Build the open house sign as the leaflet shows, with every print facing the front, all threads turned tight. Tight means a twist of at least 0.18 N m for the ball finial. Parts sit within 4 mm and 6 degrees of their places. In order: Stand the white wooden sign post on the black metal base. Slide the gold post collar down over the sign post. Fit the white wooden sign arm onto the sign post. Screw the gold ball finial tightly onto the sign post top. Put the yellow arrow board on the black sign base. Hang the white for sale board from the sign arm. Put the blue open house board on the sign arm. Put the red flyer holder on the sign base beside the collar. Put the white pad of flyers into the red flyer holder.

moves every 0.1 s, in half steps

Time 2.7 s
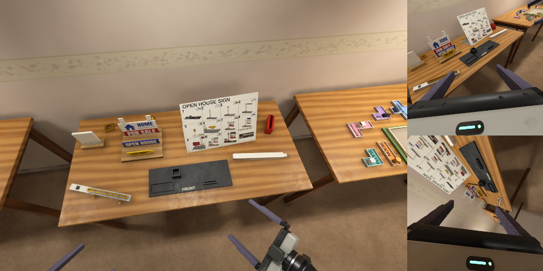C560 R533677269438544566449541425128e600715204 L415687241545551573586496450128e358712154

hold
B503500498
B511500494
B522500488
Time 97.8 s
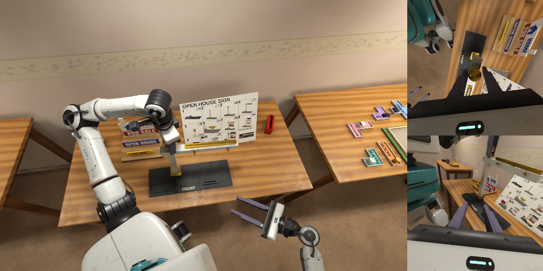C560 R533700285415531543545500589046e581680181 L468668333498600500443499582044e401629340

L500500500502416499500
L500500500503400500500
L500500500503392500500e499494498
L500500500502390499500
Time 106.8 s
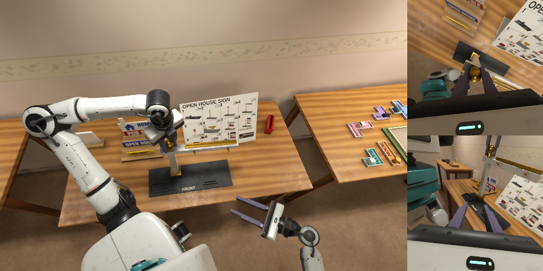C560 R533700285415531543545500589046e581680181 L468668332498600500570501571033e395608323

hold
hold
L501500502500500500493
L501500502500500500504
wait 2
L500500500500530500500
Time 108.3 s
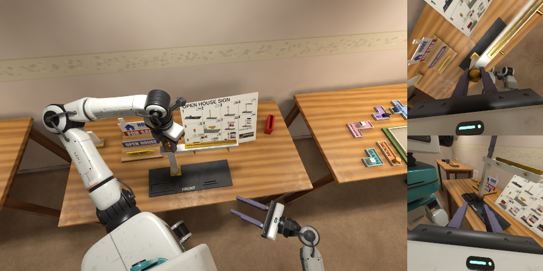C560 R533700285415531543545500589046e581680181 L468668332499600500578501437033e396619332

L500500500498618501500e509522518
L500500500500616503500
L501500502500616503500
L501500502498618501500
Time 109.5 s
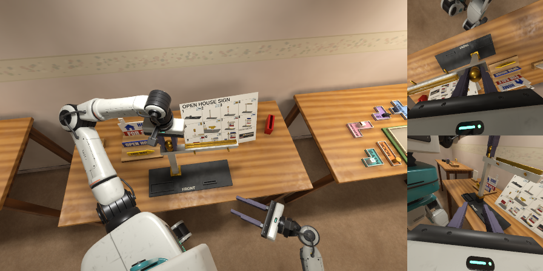C560 R533700285415531543545500589046e581680181 L468668333499600501404499528033e400629339

L500500500497618502500
L500500500498616501500
L500500500500614503512
L500500500500598503500
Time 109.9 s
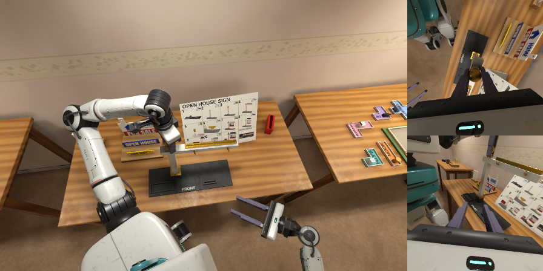C560 R533700285415531543545500589046e581680181 L468668332498600500459499591033e401630340

L501500502500576500500
L501500502500542500500
L500500500501514502500
L500500500
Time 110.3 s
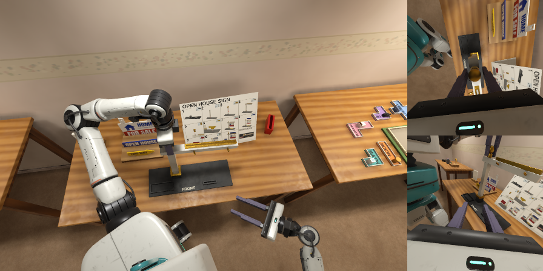C560 R533700285415531543545500589046e581680181 L468668332498600501484499599045e401630340

hold
hold
hold
L500500500500470500500
L500500500502438499500e498502501
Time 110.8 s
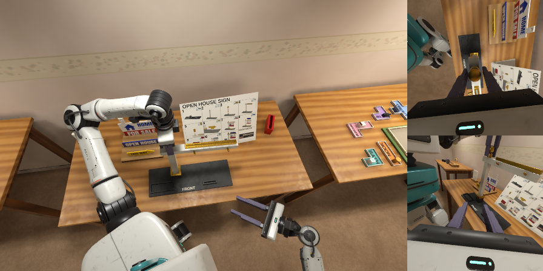C560 R533700285415531543545500589046e581680181 L468669333498600500475499597045e401630340

L500500500502412499500
L500500500502394499500
L500500500502386499500
L500500500502384499500
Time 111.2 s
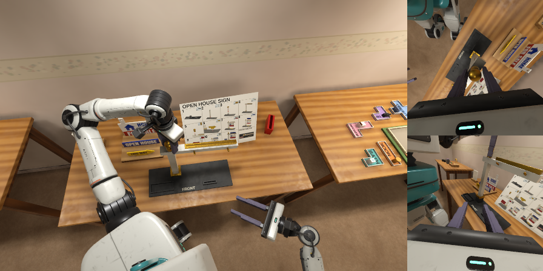C560 R533700285415531543545500589046e581680181 L468669333498600501411498545045e400628339

L500500500503384500500e498494497
L500500500503384500500
L500500500502384499500
L500500500502384499500
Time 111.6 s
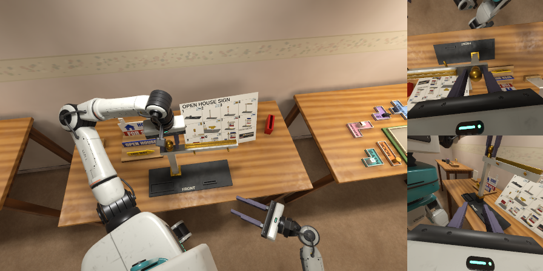C560 R533700285415531543545500589046e581680181 L468669333498600501408498460045e399626338

L499500498502384499500
L502500499502384499500e496494495
L500500500502384499500
L500500500503384500500
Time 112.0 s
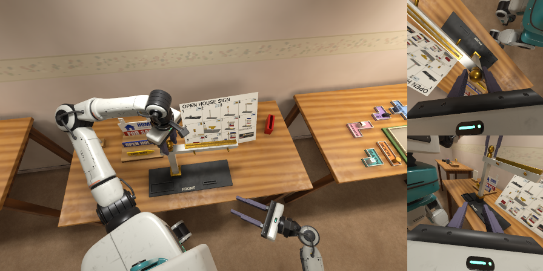C560 R533700285415531543545500589046e581680181 L468669333498600500461499408045e398625337

L500500500503384500500
L500500500502386499500e495488491
L500500500502386499500
L500500500503384500500
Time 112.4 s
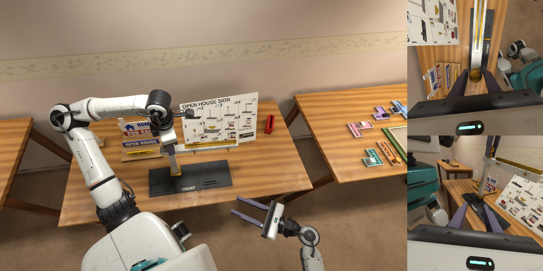C560 R533700285415531543545500589046e581680181 L468669333498600500545501411045e397621334

L500500500504384499500e495482486
L500498500504384499500
L500500500502384499500
L500500500502384499500e495478481
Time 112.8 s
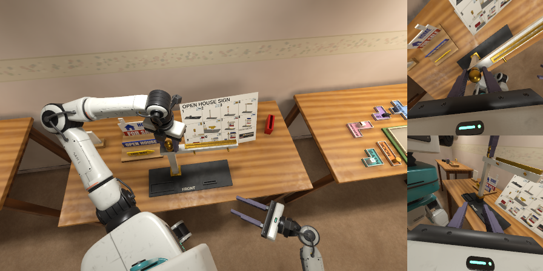C560 R533700285415531543545500589046e581680181 L468669333498600500597502477045e396616330

L500500500503384500500
L500500500503388500482
L500498500502404499500
L500500500502426499500
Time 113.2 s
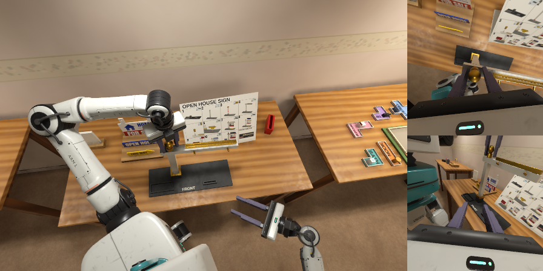C560 R533700285415531543545500589046e581680181 L468668333498600500583501555045e395610325

L500500500500458500500e500490490
L500500500500486500500
hold
hold
L501500502500500500493
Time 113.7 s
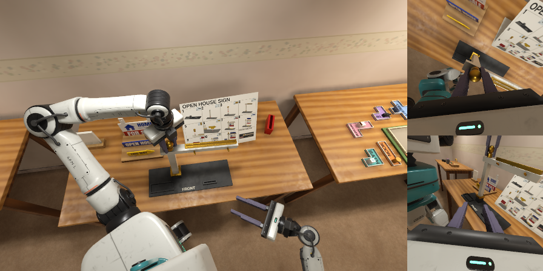C560 R533700285415531543545500589046e581680181 L468669333498600500571501570032e395609323

L501500502500500500504
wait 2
L500500500500530500500
L500500500500562500500
L502500499498588501500
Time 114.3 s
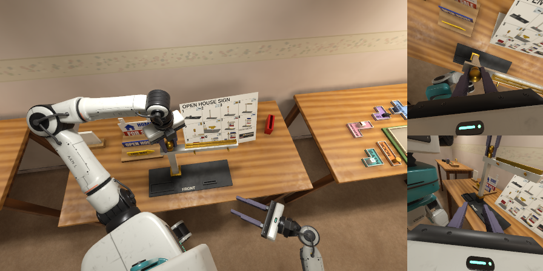C560 R533700285415531543545500589046e581680181 L468669333498600501585501552032e395611325

L502500499498606501500
L500500500498614501500
L500500500498616501500e506532528
L500500500497616502500
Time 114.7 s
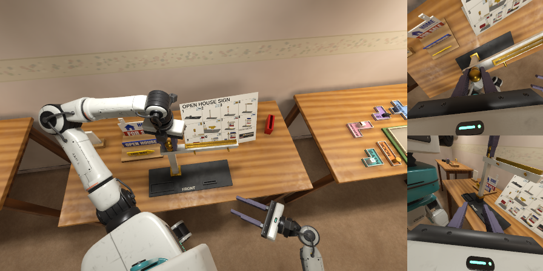C560 R533700285415531543545500589046e581680181 L468669333499600501593502462032e396619332

L500500500497614502500
L500500500498614501500
L500500500498616501500
L500500500498616501500e508518514
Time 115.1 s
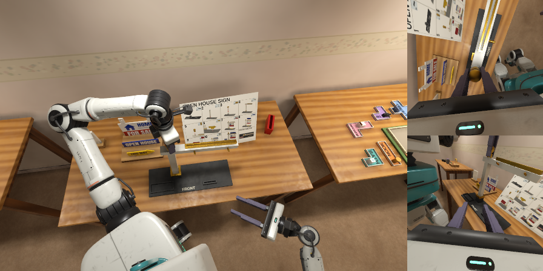C560 R533700285415531543545500589046e581680181 L468669332498600500531501405032e398623335

L501500502498616501500
L501500502498616501500
L501500502500616500500
L500500500500616500500
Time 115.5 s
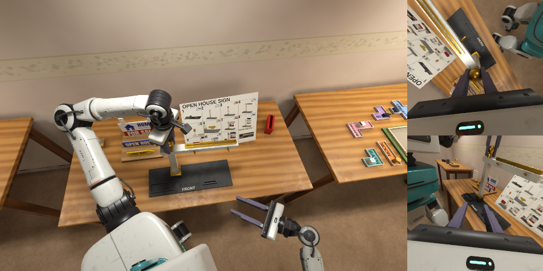C560 R533700285415531543545500589046e581680181 L468669332498600500457499410032e398625337

L500500500498616501500
L503500500498616501500e509514511
L502500499497616500500
L500500500496616501500
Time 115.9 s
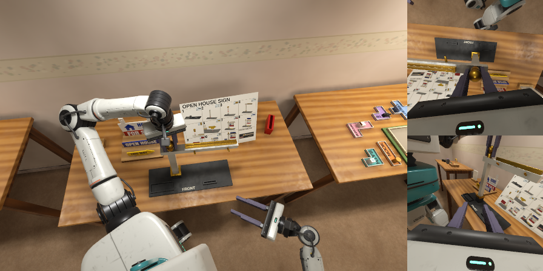C560 R533700285415531543545500589046e581680181 L468669333498600501403499475032e399628339

L500500500497616502500
L500500500498616501500
L500500500500616503500
L500500500500616503500
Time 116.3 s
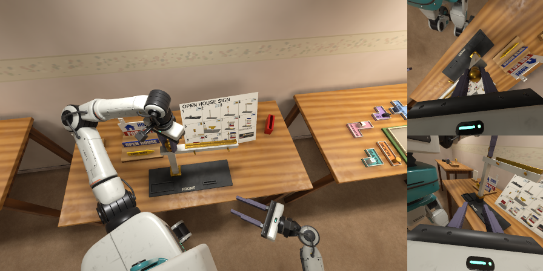C560 R533700285415531543545500589046e581680181 L468669332499600500418499558032e400629339

L500502500500614503512
L500502500500598503500e508508507
L501502502500574503500
L501502502501542502500
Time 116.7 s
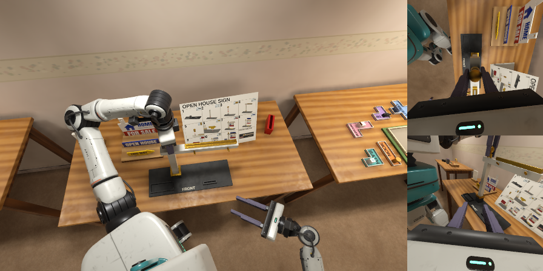C560 R533700285415531543545500589046e581680181 L468669332498600500477500597044e401631340

L500500500
hold
hold
hold
hold
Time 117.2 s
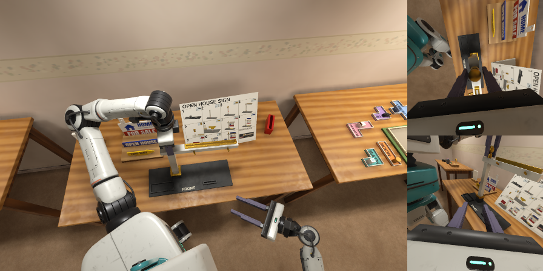C560 R533700285415531543545500589046e581680181 L468669332498600501483499599044e401631340

L500500500500472500500
L500500500500440500500
L500500500502414499500
L500500500502396499500
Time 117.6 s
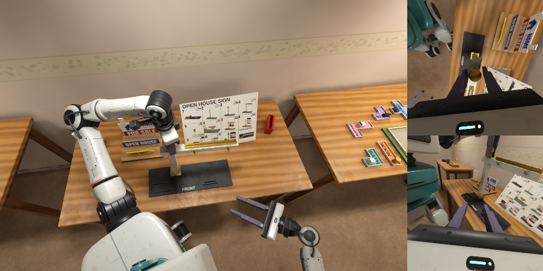C560 R533700285415531543545500589046e581680181 L468669332498600501447498585044e401630340

L500500500502388499500
L500500500502386499500e499496498
L500500500503386500500
L500500500503388500500
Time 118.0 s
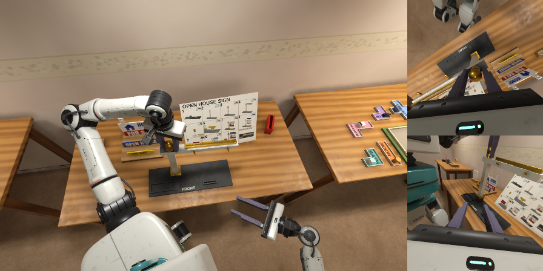C560 R533700285415531543545500589046e581680181 L468669333498600500401498516044e400628339

L500500500502388499500
L500500500502386499500e496496495
L500500500502386499500
L500500500502386499500
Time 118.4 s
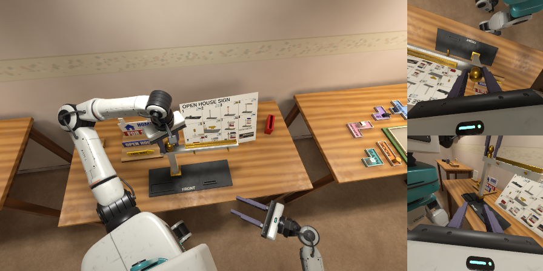C560 R533700285415531543545500589046e581680181 L468669333498600500423499436044e399626338

L500500500503386500500
L500500500503388500500e498490494
L500498500503388498500
L500500500503386498500
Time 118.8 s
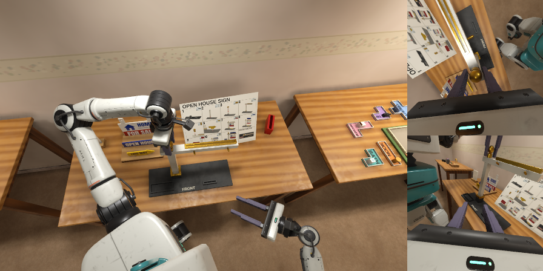C560 R533700285415531543545500589046e581680181 L468669333498600500497500400044e398624336

L500500500503386500500
L500500500503388500500
L500500500502388499500e497486490
L500500500502386499500
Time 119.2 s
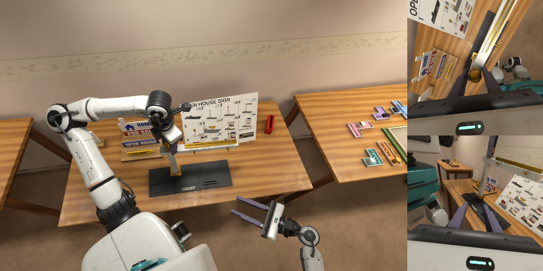C560 R533700285415531543545500589046e581680181 L468669332498600501573502432044e397620333

L500500500502386499500
L500498500503386500500e494478482
L500500500503388500500
L500500500503390500482
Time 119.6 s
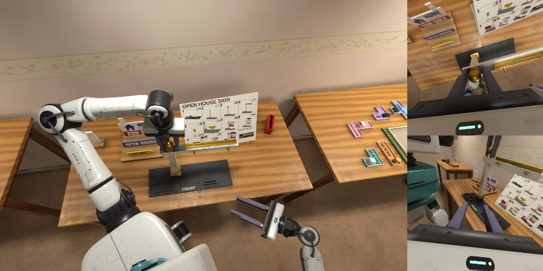C560 R533700285415531543545500589046e581680181 L468669333498600500599502511044e396615329

L500500500502406499500
L500500500502428499500
L500500500502460499500e499492493
L501500502500486500500
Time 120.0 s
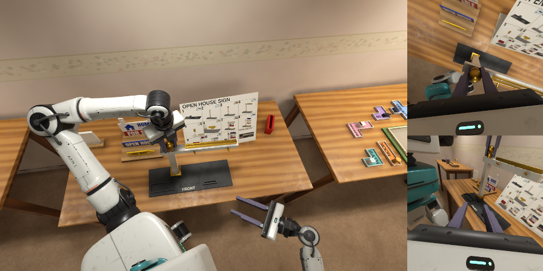C560 R533700285415531543545500589046e581680181 L468669332498600500579501561032e395611325

L501500502
L500500500500500500493
L502500499502500499504
hold
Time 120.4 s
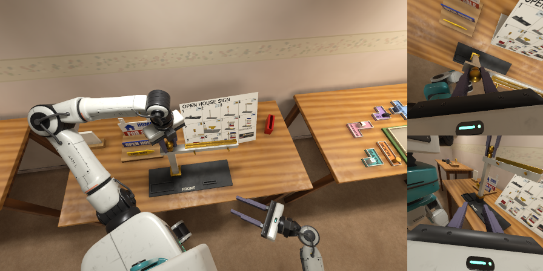C560 R533700285415531543545500589046e581680181 L468669332498600500579501562032e395611325

hold
hold
L501500502500528500500
L501500502500560500500
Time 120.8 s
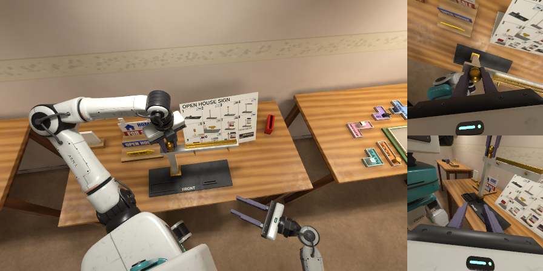C560 R533700285415531543545500589046e581680181 L468669332498600501587502550032e395611326

L501500502497584500500
L501500502497600500500
L500500500498608501500
L500500500498610501500e506528524
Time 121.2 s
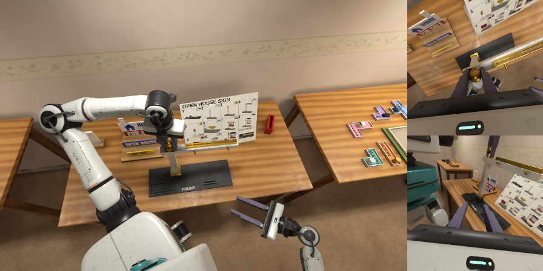C560 R533700285415531543545500589046e581680181 L468669333498600501597502477033e396617330

L500500500498610501500
L500500500498610501500
L500500500498610501500
L500500500498610501500
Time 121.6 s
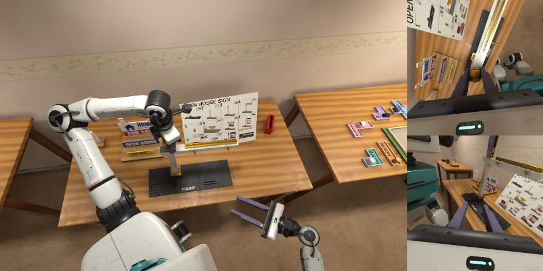C560 R533700285415531543545500589046e581680181 L468669332499600500549501413032e397622334

L500500500500610503500e510514513
L500500500500610503500
L500500500498610501500
L501500502498610501500
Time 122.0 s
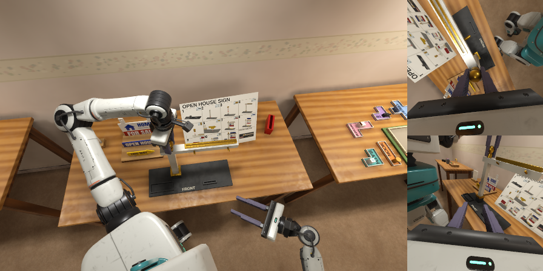C560 R533700285415531543545500589046e581680181 L468669332498600500469500405032e398625336

L501500502498612501500
L501500502497610500500
L500500500497610500500
L500500500498610501500e505514509
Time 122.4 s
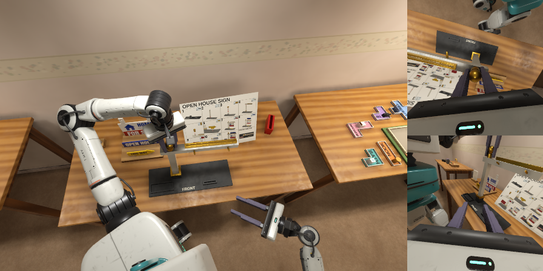C560 R533700285415531543545500589046e581680181 L468669333498600501409499459032e399627338

L500500500498610501500
L500500500498610501500
L500500500497610502500
L500500500497610502500
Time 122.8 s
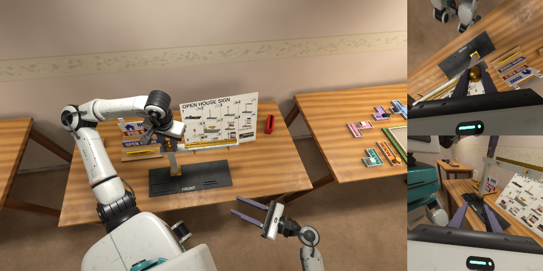C560 R533700285415531543545500589046e581680181 L468669332499600500408499539033e400629339

L500500500500602503500
L500500500500592503500
L500500500500580503500
L501500502501568502500e506504505
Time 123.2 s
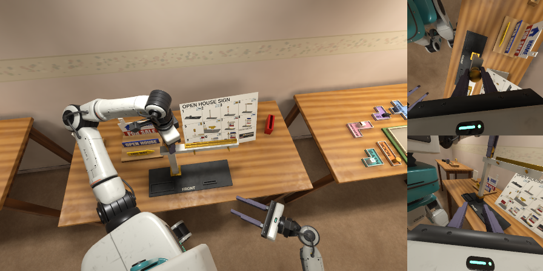C560 R533700285415531543545500589046e581680181 L468669332498600500450499587033e400630340

L501500502500556500500
L500502500500544500500
L499502498500526500500
hold
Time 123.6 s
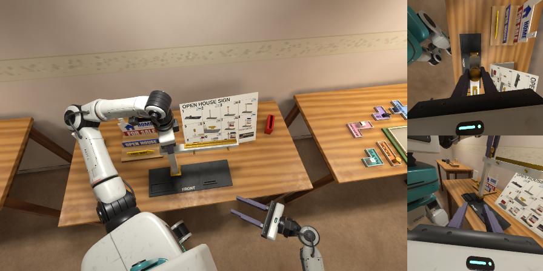C560 R533700285415531543545500589046e581680181 L468669333498600501474499596033e401631340

L500500500
hold
L500500500500502500512
hold
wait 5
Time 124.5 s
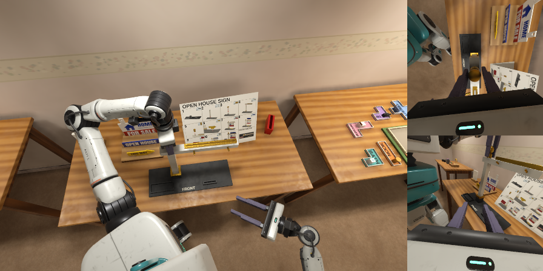C560 R533700285415531543545500589046e581680181 L468669333498600501474499597045e401631340

hold
hold
hold
R500490490499500498500 L502484499
R499478476498498497500 L502466499
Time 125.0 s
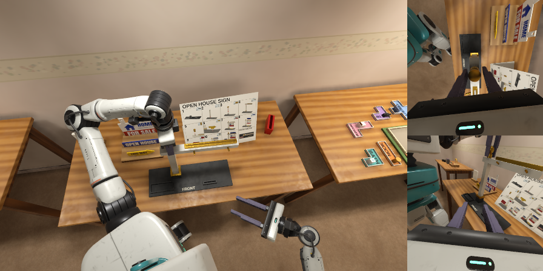C560 R533699284416532543545500589046e581680180 L468668333498600501475499597044e401630340

R498464461498496494500 L503446500
R494454449497496492500 L504434502500498500500
R493440435494496489500 L512434506500492497500e512452483
R491428426493496488500 L523442510501484494500
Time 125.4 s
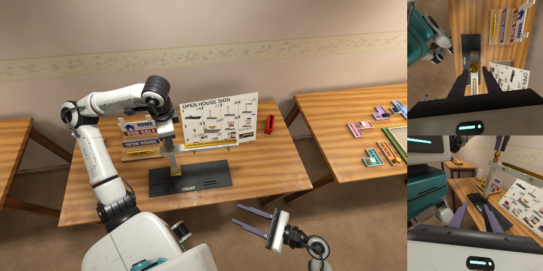C560 R532687271417540540543500590046e583669168 L470653333500600501471499596044e404619337

R490420422493498485500 L538454516503472490500
R487418421491500482500 L554468524505460486500
R487422427490502480500 L564480531508450484500
R488428436489502483500 L567490534508444484500
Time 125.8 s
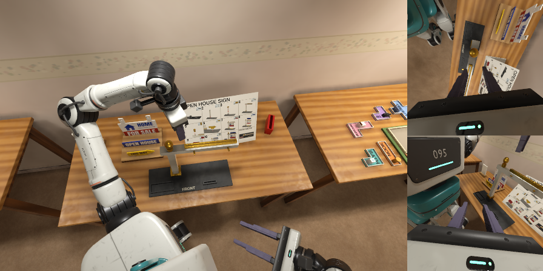C560 R529672256423552538544499590046e583659159 L480647338507600505446500584044e408613335

R491438449491502485500 L557506537503442488500
R495450461492500486500 L542522538498440491500
R495466474494500489500 L523540540491440495500
R497478482497500492500 L511552537482442496500
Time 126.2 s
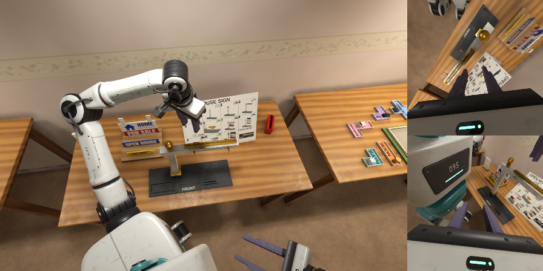C560 R528661247430562536546500589046e582651155 L490651346510599508415505552044e413611335

R498488491 L500562536478446497500
L493568533474448495500
L492568529472450494500e477552523
L492566526472450494500
